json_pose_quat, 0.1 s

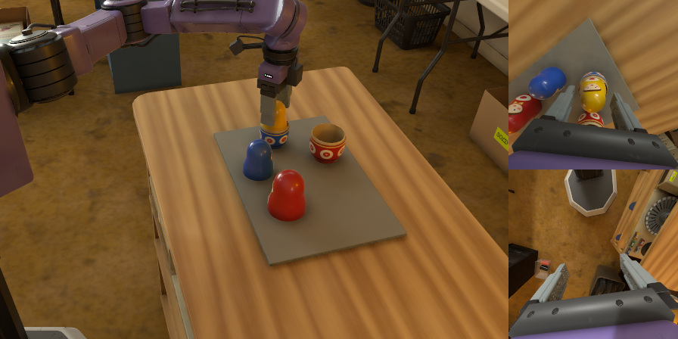R 356 -47 254, 0 0 -100, 0 100 0, 94. L 250 643 94, 0 0 -100, -30 96 0, 66. Base. Camera 871 -113 768, -50 57 -65, 72 69 4
{"right": {"position": [0.356, -0.047, 0.254], "rotation": [0.000, 0.000, 1.000, 0.000], "gripper": 0.094}, "left": {"position": [0.250, 0.643, 0.094], "rotation": [0.002, -0.149, 0.989, -0.001], "gripper": 0.066}, "base": [0.000, 0.000, 0.000]}

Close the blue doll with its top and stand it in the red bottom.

{"left": {"position": [0.251, 0.640, 0.116], "rotation": [0.002, -0.150, 0.989, -0.002]}}
